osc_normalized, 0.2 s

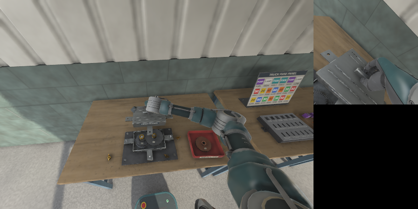R 588 -24 1002, 4 0 -100, 99 11 4, 7, tips 18 41 123, 24 64 125, 3 62 125, -12 59 121, -28 59 109. Base. Head -8 47. Camera 135 -14 1568, 67 -9 -73, -14 -99 0

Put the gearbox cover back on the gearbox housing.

[-0.296, -0.019, -0.001, 0.000, 0.000, 0.000, 1.00, 0.000, 0.000, 0.000, 0.000, 0.000, 0.000, 0.000, 0.000, 0.000, 0.000, 0.000, 0.000, 0.000, 0.000, 0.000, 0.000, 0.000, 0.000, 0.000, 0.000]
